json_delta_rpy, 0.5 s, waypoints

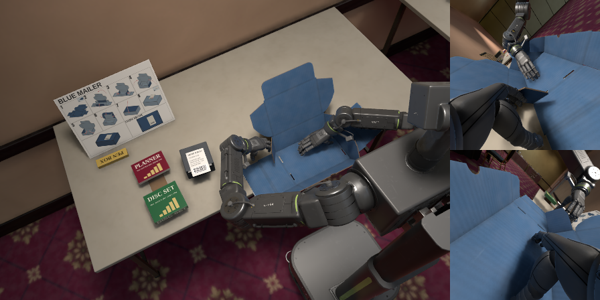R 422 -32 757, 1 2 -100, 10 99 2, 81, tips 13 -32 88, 17 110 90, 5 112 90, -10 111 88, -26 104 71. L 484 203 824, 2 -14 -99, -8 99 -14, 61, tips 13 -2 105, 18 -76 105, 3 -77 105, -11 -77 102, -24 -78 90. Base. Camera -138 546 2112, 48 -15 -87, -43 -90 -9

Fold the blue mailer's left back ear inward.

{"right": {"position": {"x": -0.1, "y": -1.7, "z": -8.1}, "rotation": {"roll": -0.8, "pitch": 0.5, "yaw": -0.4}, "thumb": {"thumb_x": -0.9, "thumb_y": 3.0, "thumb_z": 3.0}, "index": {"index_x": 0.6, "index_y": 0.2, "index_z": -0.3}, "middle": {"middle_x": -4.3, "middle_y": -14.0, "middle_z": 7.0}, "ring": {"ring_x": 0.1, "ring_y": 0.3, "ring_z": -0.2}, "little": {"little_x": -0.3, "little_y": 0.7, "little_z": -1.2}}, "left": {"position": {"x": 16.0, "y": -50.8, "z": 3.1}, "rotation": {"roll": -2.1, "pitch": 0.1, "yaw": -9.9}, "grip": 0.77, "thumb": {"thumb_x": 0.1, "thumb_y": 0.1, "thumb_z": 0.0}, "index": {"index_x": -0.5, "index_y": -0.5, "index_z": 0.0}, "middle": {"middle_x": 0.0, "middle_y": -0.2, "middle_z": 0.0}, "ring": {"ring_x": 0.0, "ring_y": 0.2, "ring_z": 0.0}, "little": {"little_x": -0.1, "little_y": -0.1, "little_z": 0.4}}}
